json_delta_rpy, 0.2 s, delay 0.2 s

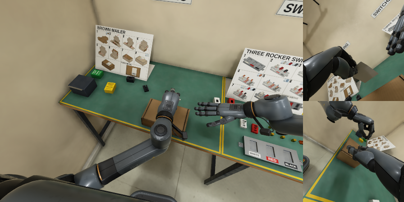R 485 -222 954, 2 14 -99, 26 96 14, 45, tips 71 87 86, 33 143 96, 6 154 101, -22 147 93. L 543 -12 1017, 77 1 -64, -64 13 -76, 0, tips 17 -41 123, 24 -53 125, 6 -53 124, -13 -42 57. Base. Head 10 52. Camera 124 14 1513, 61 11 -79, 17 -98 0

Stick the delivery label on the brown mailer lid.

{"right": {"position": {"x": 0.2, "y": -1.0, "z": -0.1}}, "left": {"position": {"x": 1.7, "y": 1.0, "z": -0.1}}}
